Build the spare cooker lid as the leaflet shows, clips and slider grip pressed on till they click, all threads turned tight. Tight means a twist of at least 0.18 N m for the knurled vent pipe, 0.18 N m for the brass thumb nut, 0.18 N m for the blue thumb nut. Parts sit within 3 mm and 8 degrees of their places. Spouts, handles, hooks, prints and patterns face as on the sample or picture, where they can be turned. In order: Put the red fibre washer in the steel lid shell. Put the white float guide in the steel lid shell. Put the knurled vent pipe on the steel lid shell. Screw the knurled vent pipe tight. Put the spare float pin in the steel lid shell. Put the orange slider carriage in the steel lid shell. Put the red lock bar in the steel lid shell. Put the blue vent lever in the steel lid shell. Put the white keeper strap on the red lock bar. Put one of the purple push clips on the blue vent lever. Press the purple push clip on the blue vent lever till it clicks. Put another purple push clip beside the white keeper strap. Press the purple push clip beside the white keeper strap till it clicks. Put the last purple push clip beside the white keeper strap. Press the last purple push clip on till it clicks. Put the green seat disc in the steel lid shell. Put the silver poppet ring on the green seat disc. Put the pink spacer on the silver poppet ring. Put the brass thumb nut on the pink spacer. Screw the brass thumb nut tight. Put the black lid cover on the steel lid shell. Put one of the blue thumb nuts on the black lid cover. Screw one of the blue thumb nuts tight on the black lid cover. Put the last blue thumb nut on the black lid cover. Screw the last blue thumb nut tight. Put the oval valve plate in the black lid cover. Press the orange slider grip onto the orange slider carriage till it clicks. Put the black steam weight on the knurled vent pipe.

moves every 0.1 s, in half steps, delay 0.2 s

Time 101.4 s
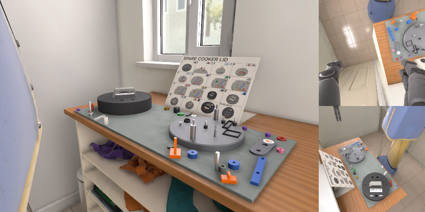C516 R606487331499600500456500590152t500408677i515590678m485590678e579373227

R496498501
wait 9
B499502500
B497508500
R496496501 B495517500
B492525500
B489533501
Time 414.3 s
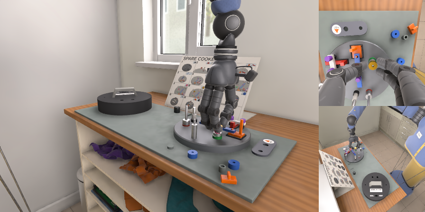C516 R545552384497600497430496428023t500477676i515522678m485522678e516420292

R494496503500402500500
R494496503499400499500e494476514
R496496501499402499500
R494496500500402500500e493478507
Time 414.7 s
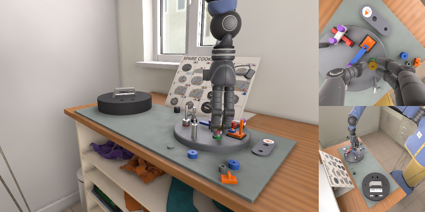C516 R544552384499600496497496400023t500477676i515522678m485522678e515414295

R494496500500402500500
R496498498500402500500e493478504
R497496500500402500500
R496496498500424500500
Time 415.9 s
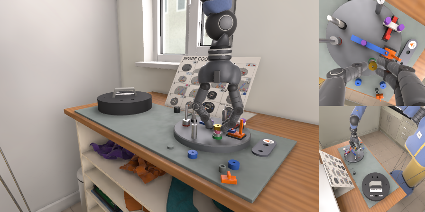C516 R544552384503600499590497457020t500478676i515521678m485520678e512406297

R500498503500598500500t500499500i500496500m500500499e510528496
R500496503500598500500t500502499i500499499m500498499
R500496503500598500500t500507498i500497499m500495498
R499498501500600500500t500510497i500495498m500491497e509530492
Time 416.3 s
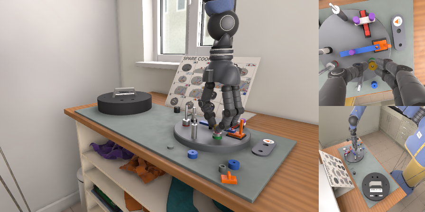C516 R544552384501600497544497410017t500479676i515517678m485518678e514411296

R497498500500600500500m500491497
R499496499499598499500t500508497i500495498m500491497
R500498500499598499500e507530487
R500498500500600500500
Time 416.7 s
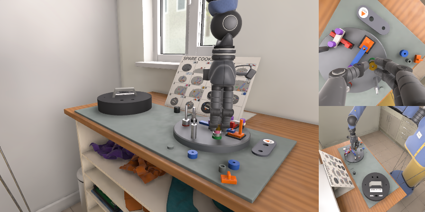C516 R544552384499600497471497404013t500482676i515516677m485517678e516417294

R499496499500600500500e505528485
R499498499500600500500
R499496499500600500500e503528483
R497496497500598500500
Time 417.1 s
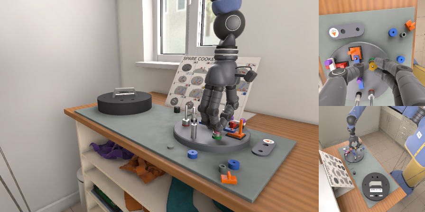C516 R545552384497600498414496449012t500482676i515515677m485517678e517423290

R497498500500598500500e502526482
R497498500500596500500
R496498498500594500500
R496496498500594500500e500524483
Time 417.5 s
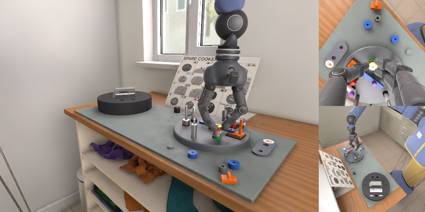C516 R545552383496600501402496521012t500482676i515516677m485517678e517428286

R496498498500596500500
R494498500500596500500e500520486
R494498500500596500500
R496496501500596500500
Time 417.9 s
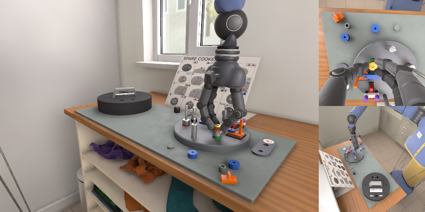C516 R545552383497600503440496580012t500482676i515515677m485517678e517433282

R496498501500594500500e500520489
R496498501500594500500
R496496501500596500500e501514499
R496498501500596500500
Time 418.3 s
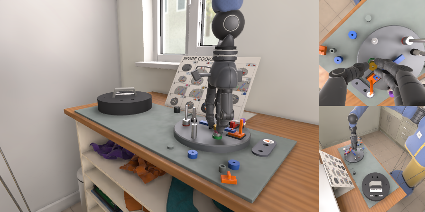C516 R544552383500600504506496600012t500482676i515516677m485517678e517437280

R496498501500594500500
R496498501500596500500e503514500
R496498501500596500500
R497496503500594500500
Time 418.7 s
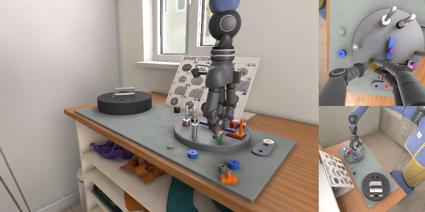C516 R544552383502600503570497571012t500482676i515516677m485517678e517440279

R497498503500576500500e503512503
R496498501500540500500
R496496501499512499500
hold
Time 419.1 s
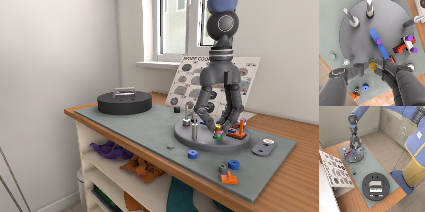C516 R544552383503600501598497518012t500482676i515516677m485517678e518442280

hold
R497498500500492500500t500504499i500498500m500495499e499494496
R497498500500482500500t500501500i500499500m500499500e499486501
R497496500500470500500t500499500i500501500m500501500
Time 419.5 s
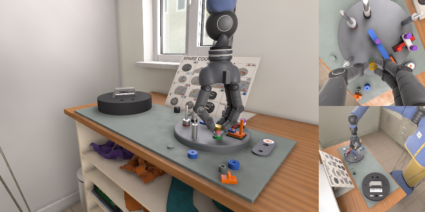C516 R544552383503600500599496517012t500482676i515516677m485517678e518441281

R497498500500456500500t500497500i500502500m500503500
R500498500500434500500i500503500e497496494
R500498500500416500500
R500496500500408500500e497490497
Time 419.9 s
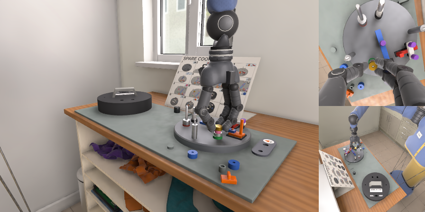C516 R544552383503600501590497543016t500479676i515518678m485519678e518439281

R499496499500404500500
R499496499500404500500e497488497
R500498500500406500500i500501500m500502500
R499496501500406500500t500499500i500502500
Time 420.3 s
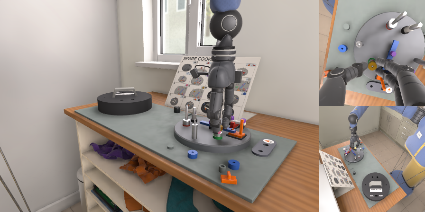C516 R544552383501600503541497591019t500478676i515519678m485520678e517436280

R499496501500406500500e500486508
R499496501500406497500
R500496503500404497500
R499498501500404500500e501484516
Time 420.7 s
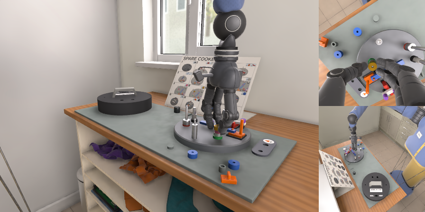C516 R545552383499600504473496596022t500477676i515521678m485522678e517433281

R500496503499406501500
R500496503499406499500
R497498503499406499500e501482518
R497498503500404500500
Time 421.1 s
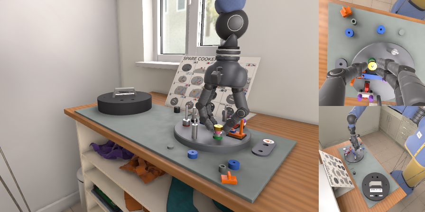C516 R545552383497600502416496554022t500477676i515521678m485522678e517429284

R498494504500402500500e501480524
R497496503500402500500
R497496503500402500500e498474521
R497496503499402499500
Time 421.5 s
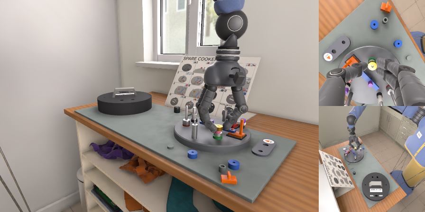C516 R545552383496600499401496485022t500477676i515521678m485522678e517424288

R496496504499400499500
R494498503500400500500e497478517
R496498501500402500500
R496496501500402500500
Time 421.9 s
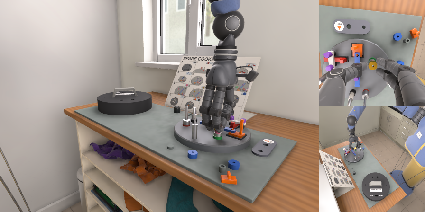C516 R545552384498600497438496422022t500477676i515521678m485522678e516418293

R494496503500402500500e494476514
R494496500500402500500
R494496500500400500500
R496496501500402500500e493474510
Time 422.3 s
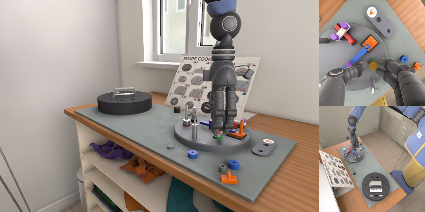C516 R544552384500600496507496400022t500477676i515521678m485522678e515413297

R494498500500402500500
R494496500501400499500
R496498498501402499500
R497496497500424500500e494484508
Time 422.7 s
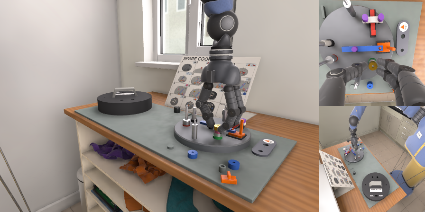C516 R544552384502600498572497431022t500477676i515521678m485522678e513406299

R497496500499464499500
R497496503500490500500
R497498500500500500500
hold
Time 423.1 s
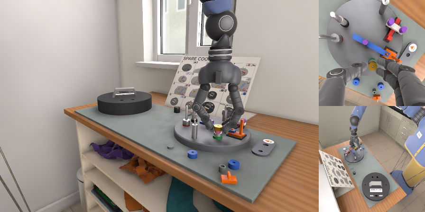C516 R544552384504600499595496469022t500477676i515521678m485522678e511402300

R497496500500514500500t500504501i500496501m500494500e509522492
R497496503500534500500e518552475
R498498504500558500500t500504500i500496500e524576464
R499498501500578500500t500506500i500494500m500499500
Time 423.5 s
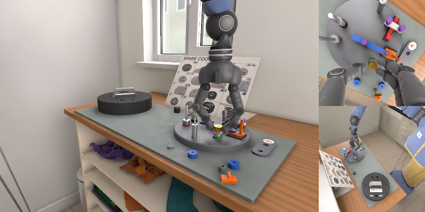C516 R544552384503600499592497462019t500479677i515520678m485520679e511404299

R499498501500588500500t500501499i500494499m500500499
R498496504500594500500t500503499i500498499m500497499
R500498503500598500500t500506497i500496498m500493498
R499498501500600500500t500510496i500494497m500491497e507524499
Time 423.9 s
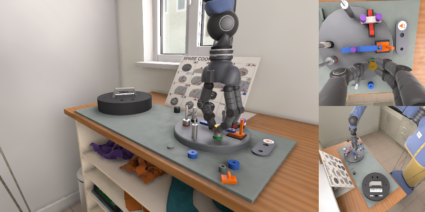C516 R544552384502600497556497417015t500480677i515517679m485518679e515415293

R500498500500600500500t500510496i500492497m500491497
R500496500500600500500t500510496
R500496500500598500500
R499498499500598500500e505524490
